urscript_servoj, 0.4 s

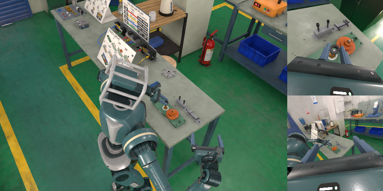R joints 16 61 48 110 -46 89 -21, 315 -352 495, 44 89 -13, 89 -45 -1, 110. L joints -11 62 -16 132 -146 36 20, 415 217 87, 70 -43 -57, -52 -85 -1, 31. Torso joints 449. Base. Camera -195 -826 1467, 26 62 -74, 93 -37 1
servoj([0.2874, 1.0731, 0.8326, 1.9201, -0.8050, 1.5447, -0.3589]) # right
rq_move(0) # right
servoj([-0.1958, 1.0754, -0.2796, 2.2974, -2.5419, 0.6316, 0.3465]) # left
rq_move(184) # left
set_torso([0.449])
set_base([0.000, 0.000, 0.0000])

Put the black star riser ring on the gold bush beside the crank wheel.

servoj([-0.2094, 1.0371, -0.3074, 2.2512, -2.5712, 0.5938, 0.3161]) # left
rq_move(255) # left
set_base([0.000, 0.000, 0.0001])
